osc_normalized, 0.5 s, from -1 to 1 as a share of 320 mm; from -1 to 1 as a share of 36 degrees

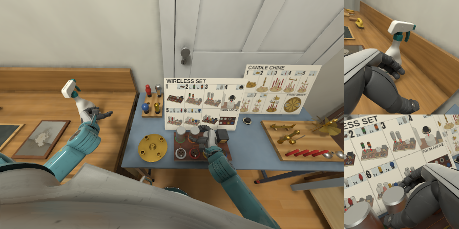R 427 -15 98, 38 72 -58, 89 -46 1, 61, tips 15 9 124, 21 85 126, 5 85 126. L 370 440 181, 85 0 -52, 1 -100 1, 60, tips 15 -9 124, 21 -85 126, 4 -84 126. Base. Camera 123 21 626, 58 17 -80, 28 -96 0

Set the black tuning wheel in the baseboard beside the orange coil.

[-0.067, -0.127, 0.147, 0.000, 0.000, 0.000, -0.27, 0.000, 0.000, 0.000, 0.000, 0.000, 0.000, 0.000, 0.000, 0.000, 0.000, 0.000, 0.000, 0.000, 0.000, 0.000, -0.26, 0.000, 0.000, 0.000, 0.000, 0.000, 0.000, 0.000, 0.000, 0.000, 0.000, 0.000, 0.000]
